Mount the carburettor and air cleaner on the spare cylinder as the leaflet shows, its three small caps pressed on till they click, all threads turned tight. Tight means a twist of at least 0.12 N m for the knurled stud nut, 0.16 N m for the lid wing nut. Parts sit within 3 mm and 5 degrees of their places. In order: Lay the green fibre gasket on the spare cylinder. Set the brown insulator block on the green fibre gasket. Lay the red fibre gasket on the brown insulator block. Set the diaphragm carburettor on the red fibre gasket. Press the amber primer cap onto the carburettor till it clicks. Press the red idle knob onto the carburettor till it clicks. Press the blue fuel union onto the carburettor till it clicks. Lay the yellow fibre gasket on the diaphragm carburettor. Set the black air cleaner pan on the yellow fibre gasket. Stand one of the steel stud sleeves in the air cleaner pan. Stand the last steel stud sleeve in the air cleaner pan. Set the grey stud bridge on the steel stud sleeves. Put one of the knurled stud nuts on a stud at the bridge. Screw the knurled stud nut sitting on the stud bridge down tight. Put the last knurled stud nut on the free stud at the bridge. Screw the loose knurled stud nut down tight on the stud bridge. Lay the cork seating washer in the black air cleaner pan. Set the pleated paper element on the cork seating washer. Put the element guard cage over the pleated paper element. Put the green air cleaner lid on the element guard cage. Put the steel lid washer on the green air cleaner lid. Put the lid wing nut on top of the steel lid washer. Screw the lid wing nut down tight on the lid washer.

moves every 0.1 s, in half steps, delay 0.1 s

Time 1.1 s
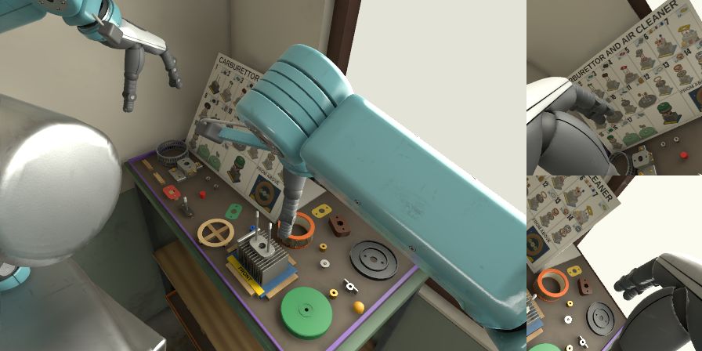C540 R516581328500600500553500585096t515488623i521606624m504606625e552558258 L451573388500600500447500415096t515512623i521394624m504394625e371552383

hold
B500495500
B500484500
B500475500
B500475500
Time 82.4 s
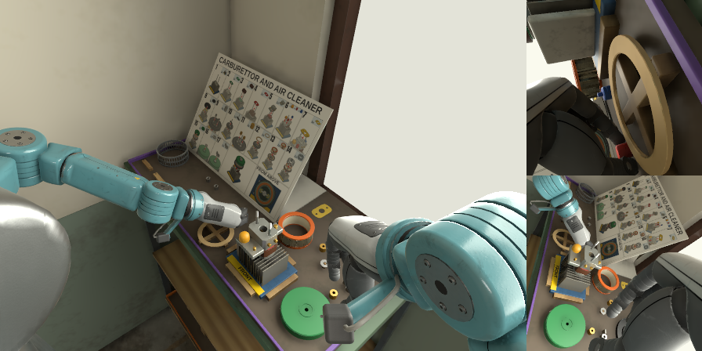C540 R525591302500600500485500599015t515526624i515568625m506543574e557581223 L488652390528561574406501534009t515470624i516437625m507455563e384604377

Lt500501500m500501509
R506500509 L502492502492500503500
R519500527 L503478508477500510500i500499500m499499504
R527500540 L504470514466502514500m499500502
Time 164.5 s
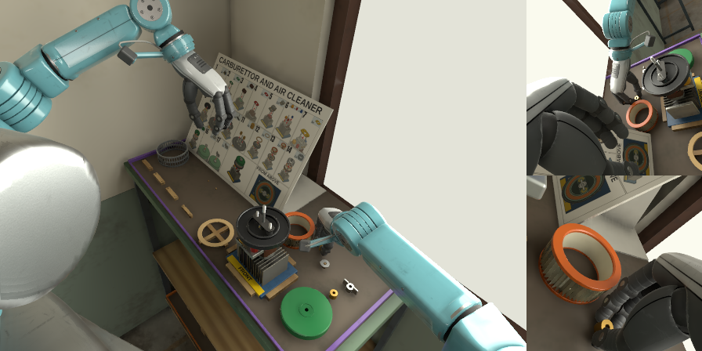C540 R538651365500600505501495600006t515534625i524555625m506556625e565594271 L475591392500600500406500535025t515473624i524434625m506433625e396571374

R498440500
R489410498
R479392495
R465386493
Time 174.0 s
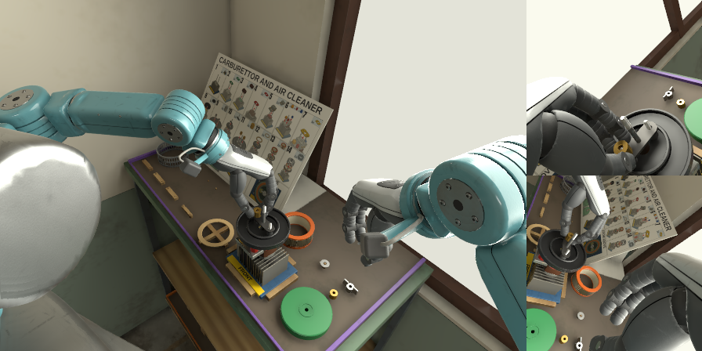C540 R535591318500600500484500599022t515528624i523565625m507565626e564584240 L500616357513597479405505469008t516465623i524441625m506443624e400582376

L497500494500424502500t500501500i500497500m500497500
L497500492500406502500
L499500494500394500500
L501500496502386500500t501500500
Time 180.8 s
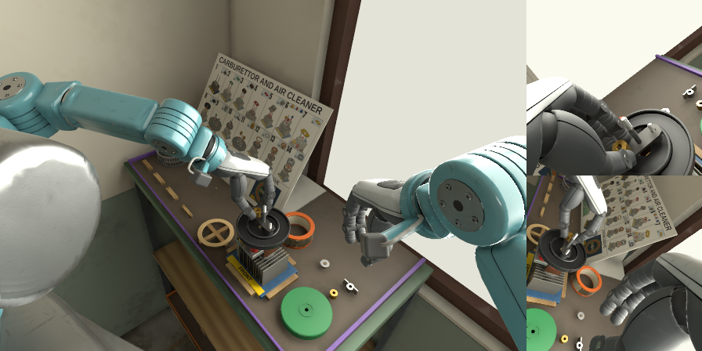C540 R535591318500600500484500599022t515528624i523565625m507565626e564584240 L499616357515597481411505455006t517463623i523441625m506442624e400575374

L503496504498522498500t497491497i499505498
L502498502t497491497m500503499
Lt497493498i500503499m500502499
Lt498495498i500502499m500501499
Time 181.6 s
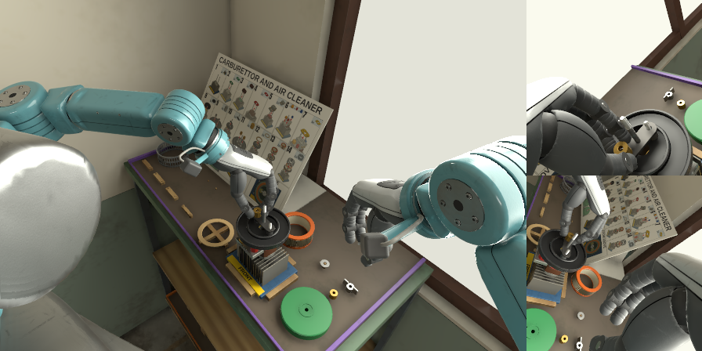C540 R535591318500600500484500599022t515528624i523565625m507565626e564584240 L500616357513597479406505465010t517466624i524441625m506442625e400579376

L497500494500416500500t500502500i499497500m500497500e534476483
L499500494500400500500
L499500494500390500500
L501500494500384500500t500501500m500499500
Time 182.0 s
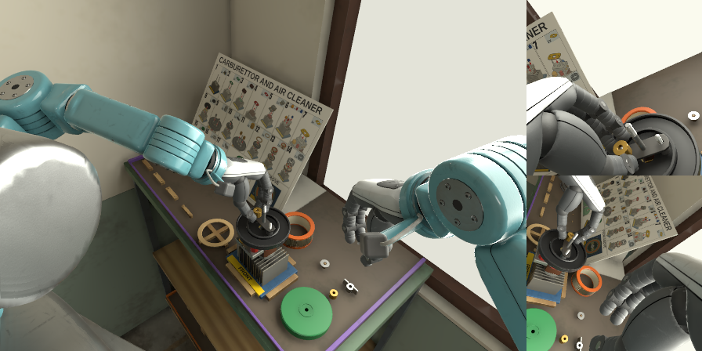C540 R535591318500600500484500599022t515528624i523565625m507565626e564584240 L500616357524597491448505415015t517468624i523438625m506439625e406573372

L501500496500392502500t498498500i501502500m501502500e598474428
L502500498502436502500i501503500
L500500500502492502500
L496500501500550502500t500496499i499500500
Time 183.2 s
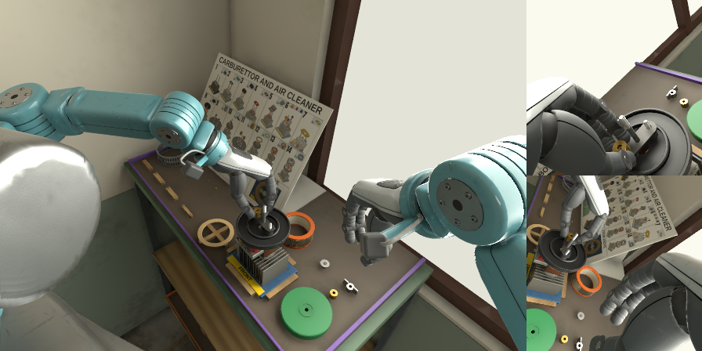C540 R535591318500600500484500599022t515528624i523565625m507565626e564584240 L499616357512597479405505468007t517463624i523440624m506442624e400580376

L500498498500452498500m500497501
L497500496498424500500t499500500i500498500m500497500e516462485
L497500494498406500500
L499500492500394500500
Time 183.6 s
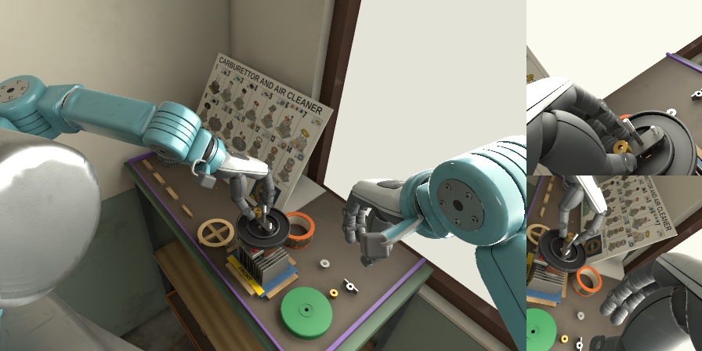C540 R535591318500600500484500599022t515528624i523565625m507565626e564584240 L499616357519597484425504434012t516465624i523438625m506439625e401576374

L501500494502386500500
L504500497502382500500t499501500m501499501e607466424
L504500497500412500500
L502500498500462502500t501489497i500505499m500504499
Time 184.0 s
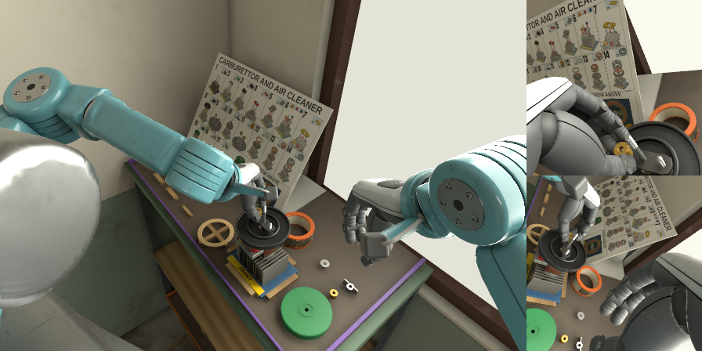C540 R535591318500600500484500599022t515528624i523565625m507565626e564584240 L500615357525597504496505400014t515467624i523438625m506438625e419568363

L498502500500522502500t502479493i499510497m500509496
L496502503500576502500t503473488i498513495m499512494
L497500505500606500500t502476490i498510496e403526568
L497500507500614500500t501478491m499510496
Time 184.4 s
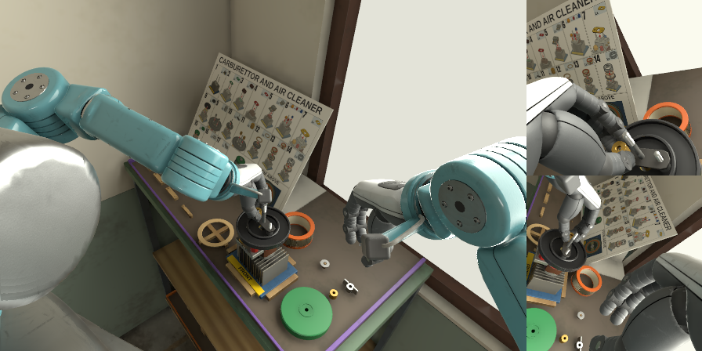C540 R535591317500600500484500599022t515528624i523565625m507565626e564584240 L500616356524597497469505405006t517462623i523442624m506440624e417569365

L497500509500610500500t500481492i499507497m500509496e418534545
L501500508500600500500t500482493i499507498
L504498510500590498500t499486494i499505498m500507497
L503498508500560498500t500494498i499502499m500503499
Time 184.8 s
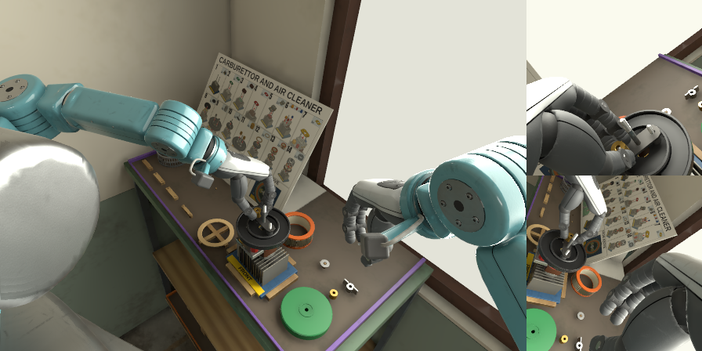C540 R535591317500600500484500599022t515528624i523565625m507565626e564584240 L500616356515597481412504453006t517462623i523442624m506440624e401576374

L503498506500520498500t499500500i499500500m499500500
L500500502500472498500t500501500i500499500m500498500
L498500498500434500500i500499500m500497500
L495500497500414500500t500500499i500499500
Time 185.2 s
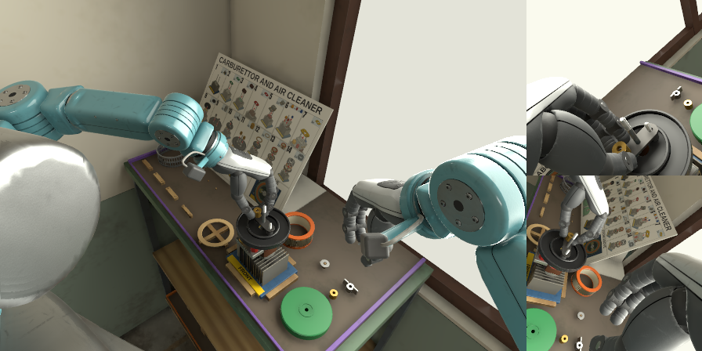C540 R535591318500600500484500599022t515528624i523565625m507565626e564584240 L500616357515597481411505455011t517465624i523440625m505439624e400579376

L499500494500400500500
L501500494500390498500m500501500
L501500496500382498500
L502500498500392500500t498504501i501498500m501501501
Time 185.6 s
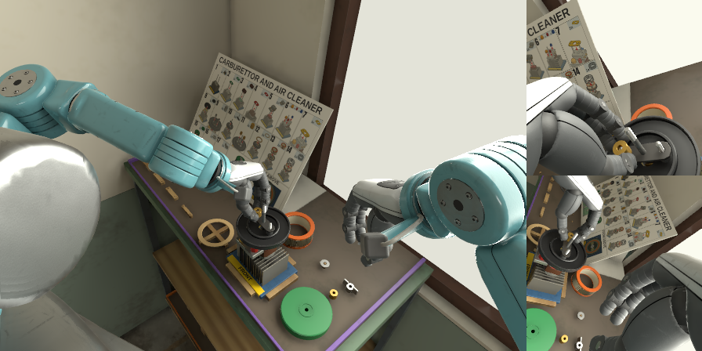C540 R535591318500600500484500599022t515528624i523565625m507565626e564584240 L500616356525597496467505406012t517466623i523439625m506438624e411569368

L502500498500436502500m501502501
L500500498500492502500t499495499i500502500m501501500
L498500500500552500500t502480493i499509497m500507496e456500531
L498502502498594500500t504469487i497516495m499513494
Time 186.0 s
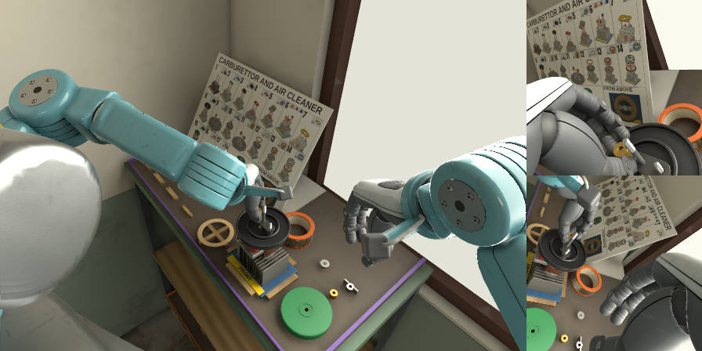C540 R535591318500600500484500599022t515528624i523565625m507565626e564584240 L500616357524597505497505400012t515466624i524439625m507440625e423567360

L499500504498612500500t503471487i498514495m499513494e403532566
L499500506500614500500m499513494e409538555
L501500506500604498500t502474488e433540539
L503500506500592498500t502477490i498510496m499512494
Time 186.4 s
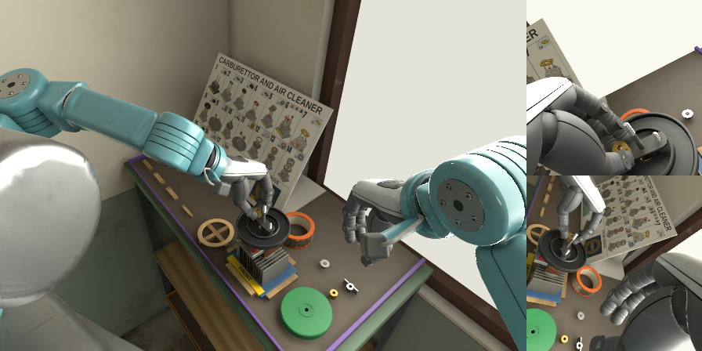C540 R535591318500600500484500599022t515528624i523565625m507565626e564584240 L500616356519597486426505432006t516462623i524442624m506440624e405572372

L505500505500576498500t501486495i498506498m500508497
L505500505498542498500t501497499i500501500m500502500
L502500502498500498500t501500500i500499500m500499500
L498500498500456500500t500500499i500498500m500498500
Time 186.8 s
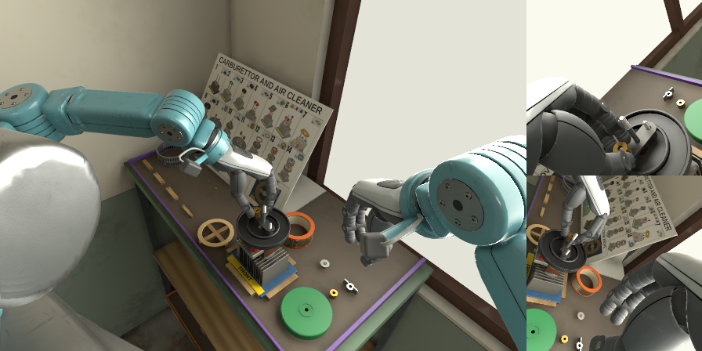C540 R535591318500600500484500599022t515528624i523565625m507565626e564584240 L500616357513597479405505468008t516464624i524442625m506441624e400580376

L497500496500426500500t500500499i500498500m500497500
L499500494500408500500
L499500494498394500500
L501500494500386500500m500501500
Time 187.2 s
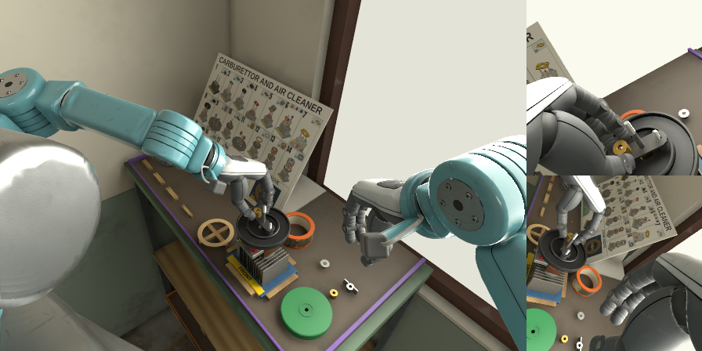C540 R535591318500600500484500599022t515528624i523565625m507565626e564584240 L499616357522597488437505422012t515465623i524439625m506438625e404572372

L503500495500382500500
L502500498502408500500t500505502i500502501m500503501
L500500498502456500500t501492498i499504499m500503499
L500502500500516502500t503479493i498509497m500509496e487494506
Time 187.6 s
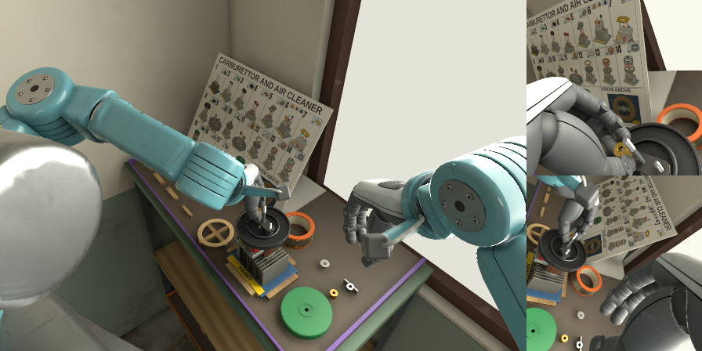C540 R536591317500600500484500599022t515528624i523565625m507565626e564584240 L500616357525597507504506400013t515468624i524440625m506440625e422567360

L498502502498572502500t504468486i497515494m499514493
L497500505498604500500t503473488i498513495m499512494
L499500504498614500500t502476490e401540566
L501500504500610500500t501480492i498511496m500510496e418536547
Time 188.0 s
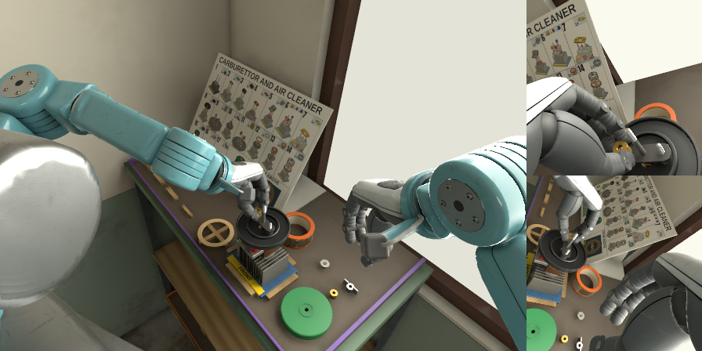C540 R535591318500600500484500599022t515528624i523565625m507565626e564584240 L500616356523597492452505412006t516463623i524442624m506441624e412569367

L503500506500600498500t500482493i498509497m500509496
L505500505500590498500t500486495i498507498m500506498
L505500503500564498500t500493498i499504499m500503499e490534512
Lt500499500i500500499m500499500
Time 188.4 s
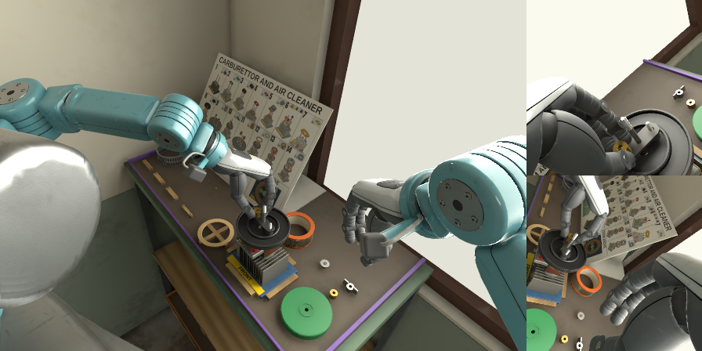C540 R535591318500600500484500599022t515528624i523565625m507565626e564584240 L500616357513597480407505464007t516463623i524442625m506442624e400578375

L500500500498482500500t500500499i500499500
L497500496498440500500t500501500i500498500m500497500e509472491
L497500494500416500500t500501499i500498500m500497500
L497500494500402500500
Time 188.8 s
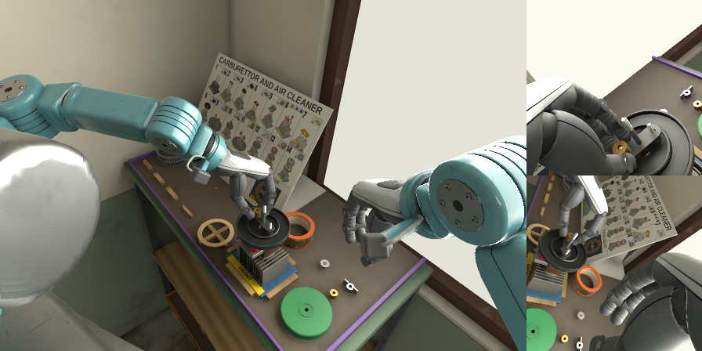C540 R535591318500600500484500599022t515528624i523565625m507565626e564584240 L499616357517597482417505444011t516465624i524440625m506439624e400576375

L499500494500390500500
L501500496500384500500m500501500e597454432
L504500497502386500500t499502502i499498501m501500501
L502500498502426500500t499504502m501503501
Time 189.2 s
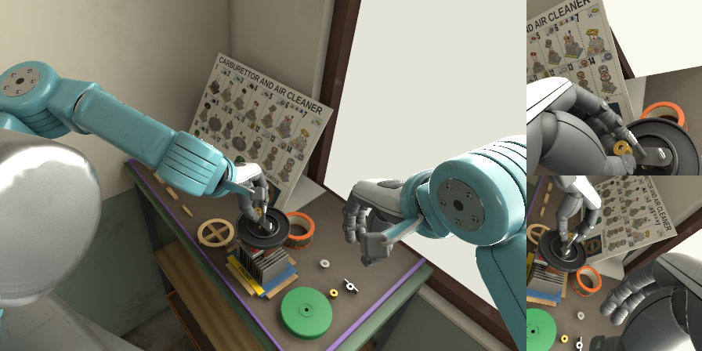C540 R535591318500600500484500599022t515528624i523565625m507565626e564584240 L500616357525597500484505401013t516467623i524439625m506438624e415566365

L500500498500480502500t500499500i499501500m501500500
L498500500500540502500t501483494i499510497m499508497
L498500500500588500500t500498500i500502500m500501500
L499500504498610500500t500497499i500501500m500501500e400530571
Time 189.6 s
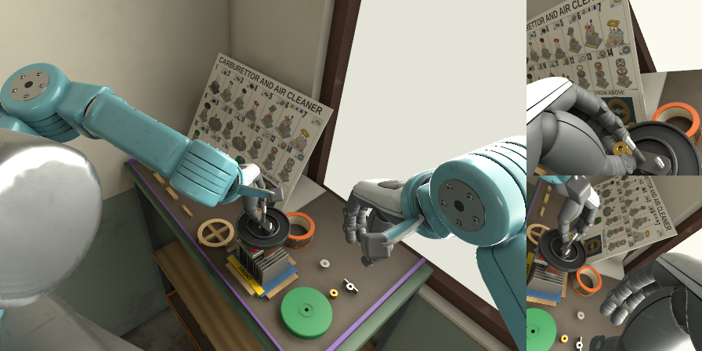C540 R535591318500600500484500599022t515528624i523565625m507565626e564584240 L500616356525597501483505402009t516464623i523441625m506441624e420565361

L499500504498614500500t501487496i499506498m500507497
L501500504500606500500t502475489i498512495m499511494e430538542
L503500504500596498500t502478491
L505498505499582496500t501481492i498511496m499510495
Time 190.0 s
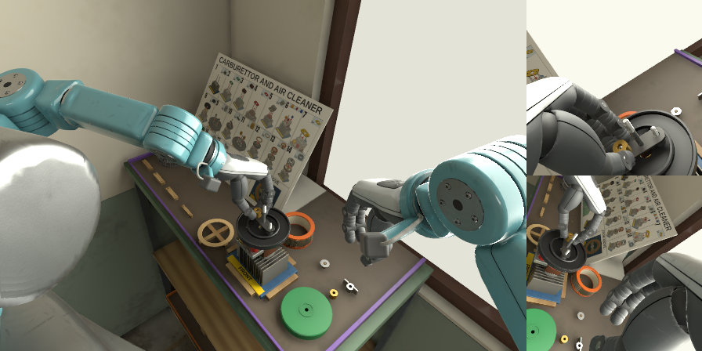C540 R535591318500600500484500599022t515528624i523565625m507565626e564584240 L499616357517597483418504443006t516462623i523441625m506441624e402573373

L505498503497550496500t501482493m500510496
L504496501500518498500t501482493i498510497m500509496
Lt500483494i499509497m500508497
Lt500485494i499508497m500506497
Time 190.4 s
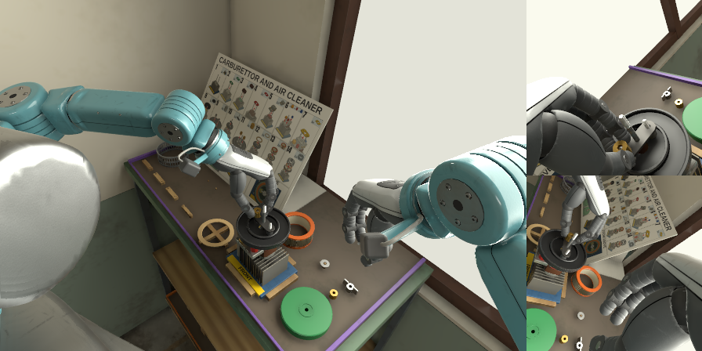C540 R535591318500600500484500599022t515528624i523565625m507565626e564584240 L499616357512597479404505471006t516463623i523441625m506443624e400580376

Lt500490496i499505498m500504498
L502498500500498500500t500496499i499502500m500501499
L502498500500490500500t500501500i499499500m500499500
L500500498498460500500i500499500m500498500
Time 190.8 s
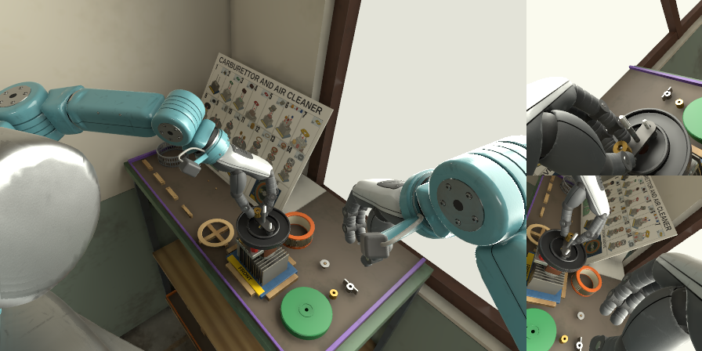C540 R535591318500600500484500599022t515528624i523565625m507565626e564584240 L500616357512597479405505470008t516464623i523441625m506442624e400580376

L497502496498432500500t500501500i500498500m500498500e515476490
L497500494500414500500i500498500m500498500e534476483
L499500494500400500500
L499500494500388500500
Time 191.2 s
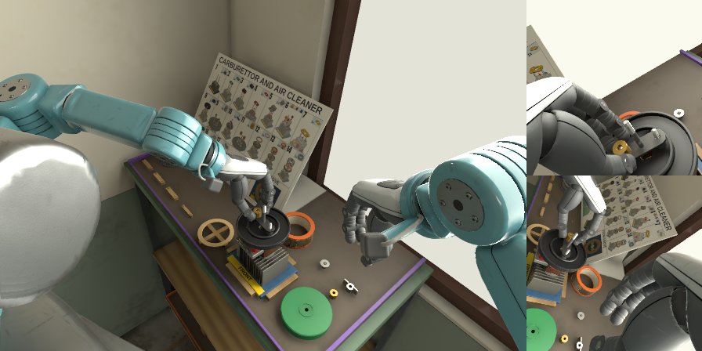C540 R535591318500600500484500599022t515528624i523565625m507565626e564584240 L500616357521597487433505426012t516466624i523438625m506439625e403575374

L501500496502382502500i500501500
L502500498502396502500t499499501i501502501m501502501e600476427
L502500498502442502500t500494498i500502499m501502499
L498500500502496502500t502482493i499507497m500507496
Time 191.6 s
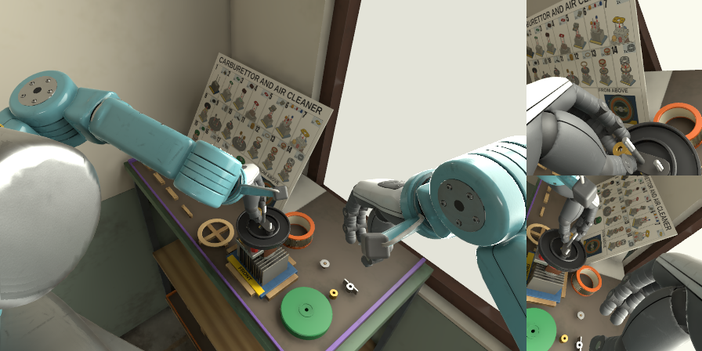C540 R536591317500600500484500599022t515528624i523565625m507565626e564583240 L500616356525597505503505400012t515466624i524439626m506440625e422568362

L496500503500556500500t503474489i498511495m499511494
L497500505500598500500t502478491i499509497
L497498507500616500500t501477490i498510497m499511495e401536566
L497498507500616500500i498509497e407538553
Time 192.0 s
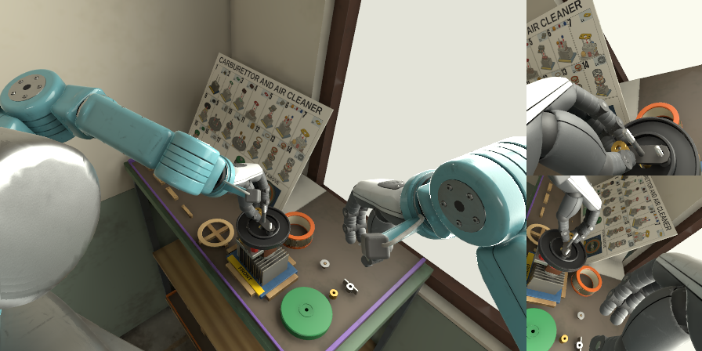C540 R535591318500600500484500599022t515528624i523565625m507565626e564584240 L500616356524597494457505410006t518462623i524442624m506441624e414570367

L501498508500606500500t499479491m500511496e431538537
L503498508500596498500t498482492i499508497m501510496e465544524
L503498508500570498500t499490497i500504499m500505499e486540514
L503498506t500499500i500499500m499500500e497518505
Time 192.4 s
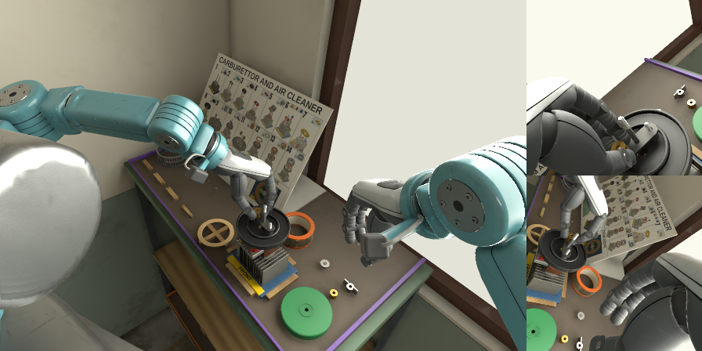C540 R535591318500600500484500599022t515528624i523565625m507565626e564584240 L500616357513597479407504462006t518462623i523442624m506441624e401579375

L500498502500486498500t500500499m499499500
L498500500500446500500t500500499i499498500m500497500e503476493
L496500499500420500500
L497500494500402500500
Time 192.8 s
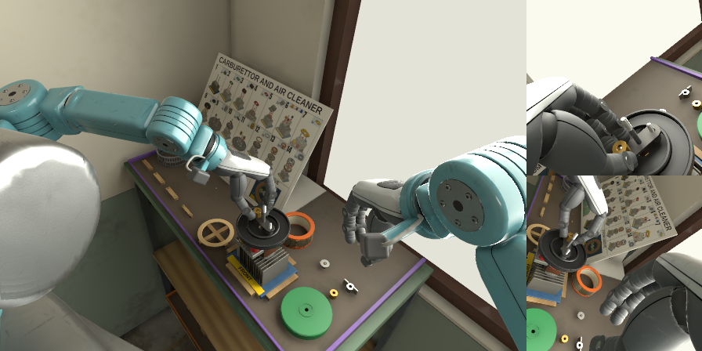C540 R535591318500600500484500599022t515528624i523565625m507565626e564584240 L499616357517597482416505445011t518465623i523439625m505439624e400578375

L499498492500392500500m500501500
L501498496500384500500
L502500498500384500500t497504501i501498500m501499501e606470425
L502500498502422500500t498501501i501499501
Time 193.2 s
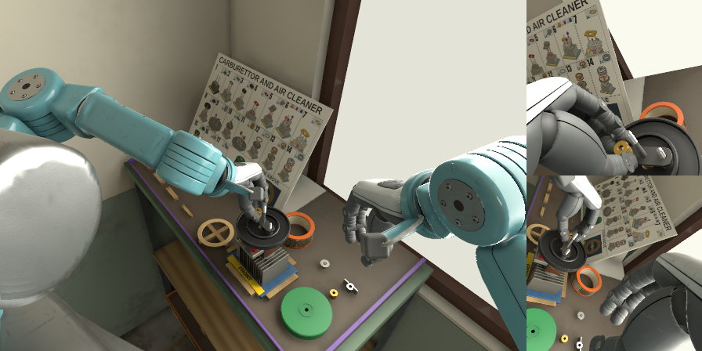C540 R535591318500600500484500599022t515528624i523565625m507565626e564584240 L500616357525597500482504402012t517466623i523439625m505440624e415570366

L502500498502474500500t500487496i500505499m501505498
L498502502500534500500t502474490i498512496m500512495
L498502502498584500500t503469486i498515494m499515493
L497500505498610500500t503473488i498511496m499512495e401524566
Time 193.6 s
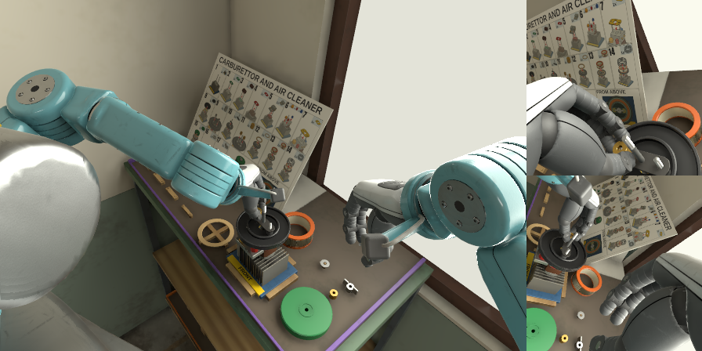C540 R535591317500600500484500599022t515528624i523565625m507565626e564583240 L500616356525597502486505401007t516463623i523441624m506441624e421568362

L499500506500616500500t502475489
L501500506500608500500t502478490i498510497m500511495e424542544
L503500508500598498500t501481492i499509497m500510495
L505500507500586498500t500486495i499506498m500507497
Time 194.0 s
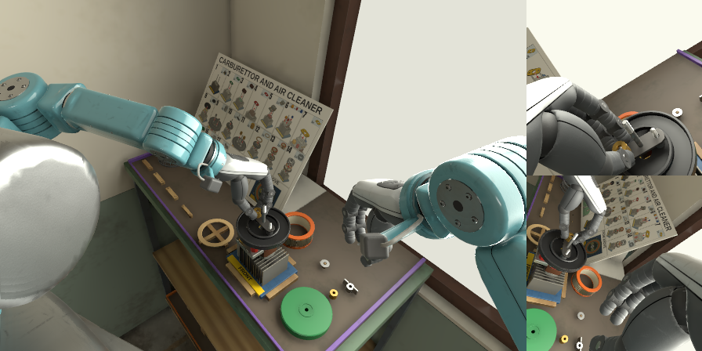C540 R535591318500600500484500599022t515528624i523565625m507565626e564584240 L499616357517597483419505442006t516462623i523441625m506441624e403575373

L505500505500552498500t500495498i499502499m500502499
L503500504500510498500t500500499i499499500m500499500e496500501
L500500500500466500500t500500499i500498500m500498501e501476494
L497500496500432500500t500501500i500498500m500497501
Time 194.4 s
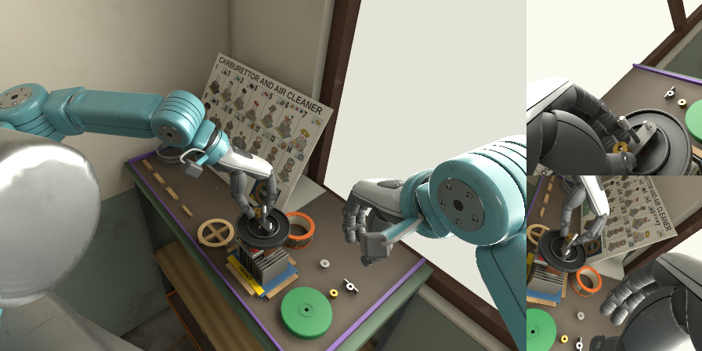C540 R535591318500600500484500599022t515528624i523565625m507565626e564584240 L500616357513597479407505464009t516465623i523440625m506440624e400580376

L497500494500410498500i500498500
L499500494500396498500
L501500494500388500500
L503500495500382500500
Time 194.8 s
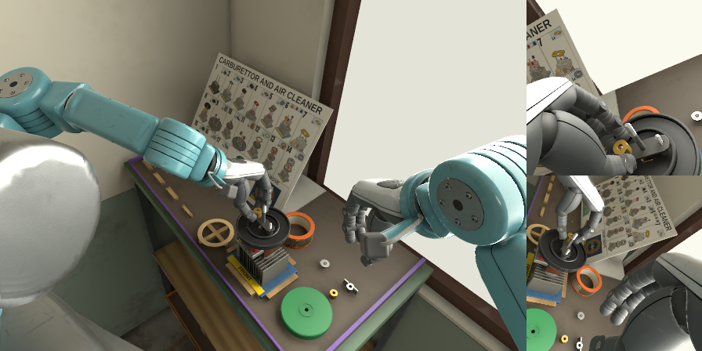C540 R535591318500600500484500599022t515528624i523565625m507565626e564584240 L499616357524597492451505413013t516466623i523438625m506438625e407571371

L502500498500398500500t499499501i501502501m501503500e590476431
L500500498500446500500t499502501
L500500500500504502500i500501500m501500500
L498502502500562502500t501491497i499502498m500503498
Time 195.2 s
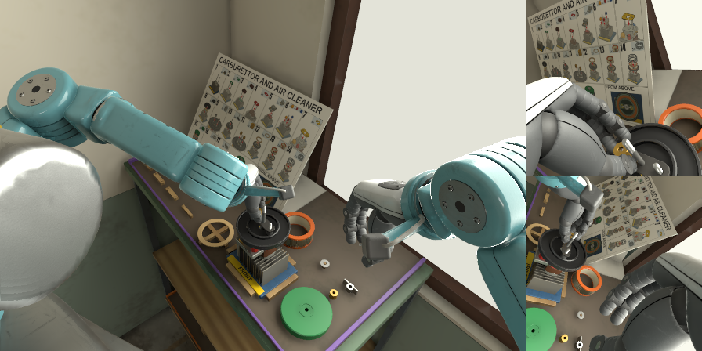C540 R536591317500600500484500599022t515528624i523565625m507565626e564584240 L500616357525597506504505400013t515467625i524439626m506440625e423566359

L498502502500600500500t502478492i498509496m499509496
L498500502498614500500t502475491i498510497m499511496e403536566
L499498506500612500500i499511497m499511496e413540552
L501498506500602498500t501480492i499510497m500510496e437540536
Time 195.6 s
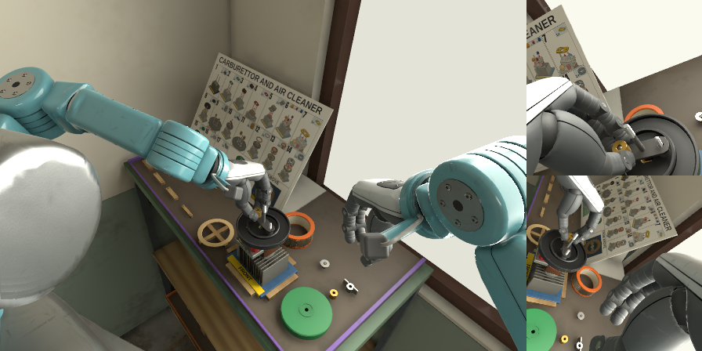C540 R535591318500600500484500599022t515528624i523565625m507565626e564584240 L500616356521597489438505422006t516462623i523441625m506442624e408571370

L503498506500592498500t500483493i499508497m500508496
L505498505498570498500t500491497i499504499m500504498
L505498503498534498500t500499500i499500500m500501500
L502498500500490498500t500501500i500499500m500499500
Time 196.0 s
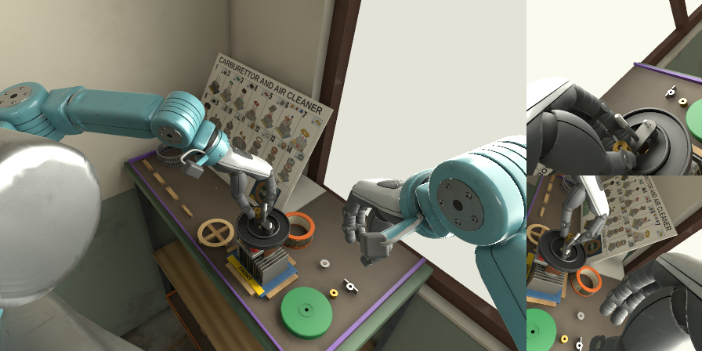C540 R535591318500600500484500599022t515528624i523565625m507565626e564584240 L500616357512597478405505469007t517464624i524441625m506443624e400580376

L497498496500448500500i500498500m500498500
L495500495500420500500t500500499i500497500m500497500
L497500494500404500500t500501500
L499500494500392500500t500501500i499498500m500499500
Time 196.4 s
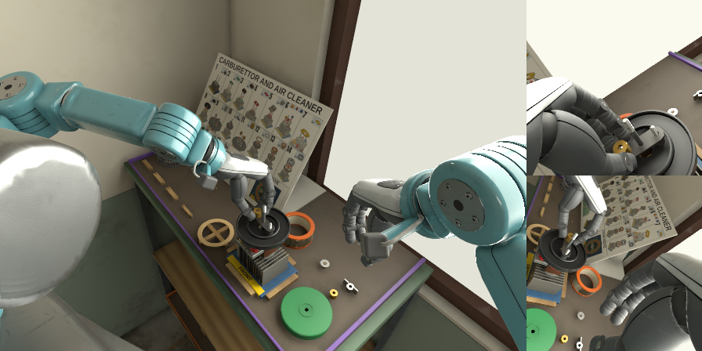C540 R535591318500600500484500599022t515528624i523565625m507565626e564584240 L499616357519597485426505433012t517465624i524438625m506439625e401574374

L501500494500384500500t500501500
L503500495502384500500t499500500i500499500
L504500497502418500500t499499500i501503500m500502500
Lt499501500
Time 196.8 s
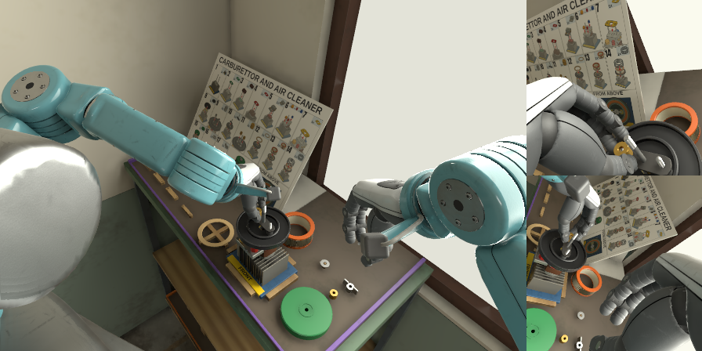C540 R535591318500600500484500599022t515528624i523565625m507565626e564584240 L500616356525597504498505400014t516467624i523437625m506439625e420567362

L498500502500528502500i500504500e472494517
L496500503500580502500t500494498i499501499
L496500503500608500500t501483495i499505498m500506497
L499502504498616500500t503475490i498509496m500510495e407544563
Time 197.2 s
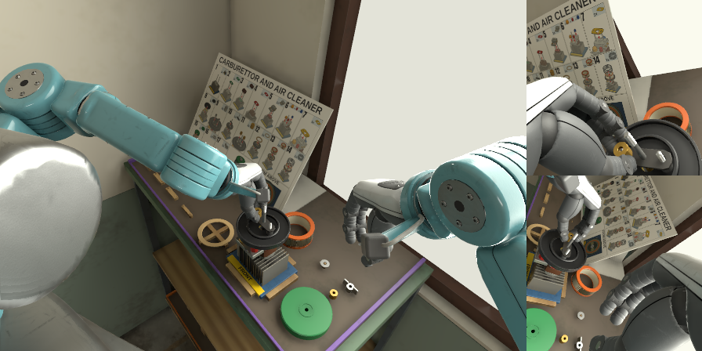C540 R535591318500600500484500599022t515528624i523565625m507565626e564584240 L500616357524597497468505405010t515465624i523440625m506441625e416567364

L501500506498608500500i498511496m499510495e422536545
L503498506500596498500t502479491
L505498505500588498500t501484494i499508497m499509496
L505498505500558498500t500493498i500503499m501503499
